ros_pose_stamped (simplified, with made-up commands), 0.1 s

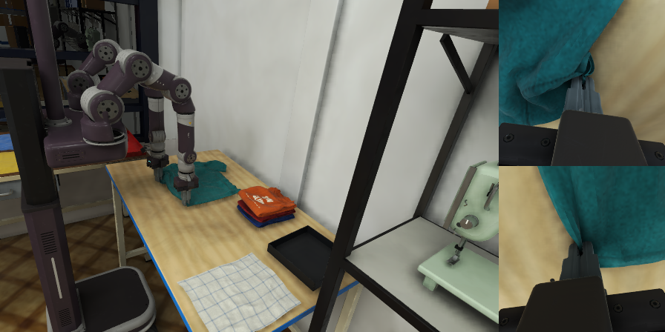R 357 -161 14, 0 0 -100, 100 0 0, 5. L 323 93 14, 1 0 -100, -95 -31 -1, 3. Base. Camera -96 -1179 711, 55 72 -41, 82 -56 11
right_pose: {position: {x: 0.3572, y: -0.1611, z: 0.0143}, orientation: {x: -0.709, y: -0.706, z: 0.001, w: 0.001}}
right_gripper: {position: 0.0047}
left_pose: {position: {x: 0.3234, y: 0.0926, z: 0.0142}, orientation: {x: -0.809, y: 0.588, z: -0.004, w: 0.001}}
left_gripper: {position: 0.0025}
base: {forward: 0.0000, left: 0.0000, turn_left: 0.000}

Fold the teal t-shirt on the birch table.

right_pose: {position: {x: 0.3576, y: -0.1607, z: 0.0116}, orientation: {x: -0.709, y: -0.706, z: 0.001, w: 0.001}}
right_gripper: {position: 0.0065}
left_pose: {position: {x: 0.3240, y: 0.0928, z: 0.0116}, orientation: {x: -0.810, y: 0.587, z: -0.004, w: 0.001}}
left_gripper: {position: 0.0000}
base: {forward: 0.0001, left: 0.0000, turn_left: 0.000}
